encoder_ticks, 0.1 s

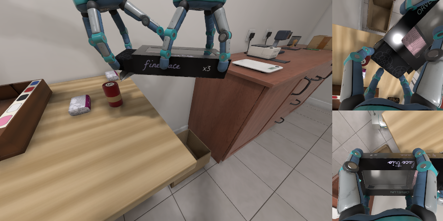R joints 105 35 -89 99 104 -74 37, 420 -37 158, 2 3 -100, 71 70 4, 126, tips 0 -72 122, 73 0 122, 0 72 122, -73 0 122. L joints 94 52 -81 111 -81 72 -13, 420 107 159, 3 -17 -99, 0 -99 17, 106, tips 0 98 105, 46 0 124, 0 -21 123, -45 0 124. Torso joints 410. Base. Camera 163 3 214, 78 3 -62, 4 -100 0
3239,2449,1034,3175,3232,1207,2473,126,0,-72,122,73,0,122,0,72,122,-73,0,122,3120,2638,1123,3313,1131,2867,1905,106,0,98,105,46,0,124,0,-21,123,-45,0,124,410,0,0,2048

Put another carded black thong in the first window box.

3240,2449,1035,3176,3232,1207,2473,116,1,-55,127,54,-6,127,1,52,127,-54,-5,127,3120,2634,1123,3311,1129,2867,1908,106,0,98,105,35,0,124,0,-21,123,-34,0,123,410,0,0,2048
